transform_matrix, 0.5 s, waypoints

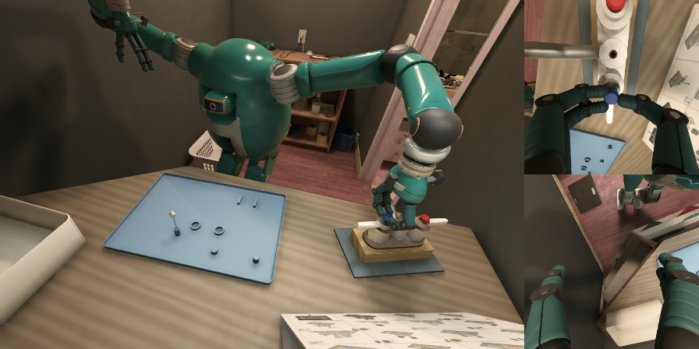R 291 -241 310, 0 1 -100, 0 100 1, 126, tips 0 -75 146, 12 74 147, -12 74 147. L 300 663 135, -1 4 -100, 77 64 1, 10, tips 0 16 130, 12 -13 131, -12 -11 130. Base. Camera 783 594 545, -67 -39 -63, -55 83 7
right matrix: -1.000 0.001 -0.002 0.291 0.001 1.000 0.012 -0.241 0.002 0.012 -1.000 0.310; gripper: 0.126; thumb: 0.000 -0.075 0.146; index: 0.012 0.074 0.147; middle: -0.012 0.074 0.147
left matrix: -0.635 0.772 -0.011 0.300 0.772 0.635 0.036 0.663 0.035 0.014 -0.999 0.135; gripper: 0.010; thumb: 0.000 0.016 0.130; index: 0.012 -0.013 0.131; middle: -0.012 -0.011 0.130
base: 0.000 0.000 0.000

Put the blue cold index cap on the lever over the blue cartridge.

left matrix: -0.634 0.772 -0.046 0.299 0.772 0.635 0.035 0.664 0.056 -0.013 -0.998 0.129; gripper: 0.000; thumb: 0.000 0.012 0.128; index: 0.012 -0.007 0.127; middle: -0.012 -0.009 0.129
